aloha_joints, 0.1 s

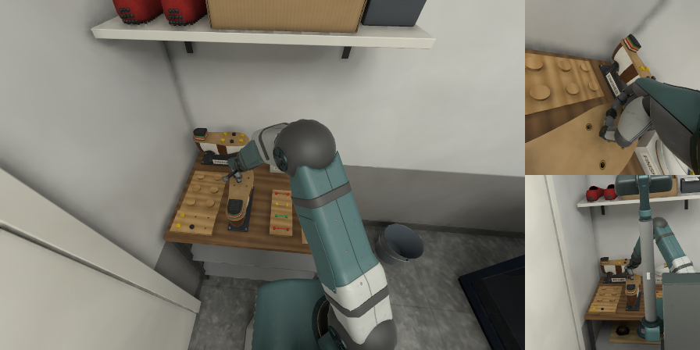R joints -33 40 101 2 0, 566 345 128, 0 0 -100, 84 54 0, 9, tips 19 30 107, 18 63 108, 7 44 65. Torso joints 652. Base. Head 5 50. Camera 17 180 813, 64 6 -77, 9 -100 0
[-0.574, 0.690, 1.768, 0.035, -0.001, 0.09, 0.019, 0.030, 0.107, 0.018, 0.063, 0.108, 0.007, 0.044, 0.065, 0.652, 0.000, 0.000, 0.000, 0.088, 0.874]

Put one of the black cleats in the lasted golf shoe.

[-0.574, 0.690, 1.769, 0.034, 0.000, 0.10, 0.010, 0.030, 0.107, 0.027, 0.063, 0.108, 0.007, 0.044, 0.068, 0.652, 0.000, 0.000, 0.000, 0.089, 0.874]
